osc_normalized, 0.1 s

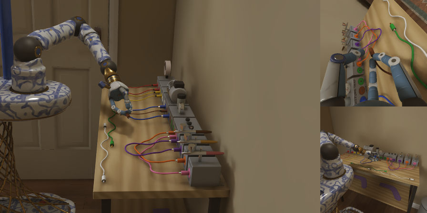R 479 -154 95, 29 -83 -48, -17 45 -88, 16, tips 0 -32 147, 7 3 146, -8 2 146. Base. Camera 421 -1585 660, 13 93 -35, 99 -11 6

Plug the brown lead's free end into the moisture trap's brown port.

[0.037, 0.026, 0.024, -0.035, -0.015, 0.102, 0.98, 0.000, 0.000, 0.000, 0.000, 0.000, 0.000, 0.000, 0.000, 0.000, 0.000, 0.000, 0.000]
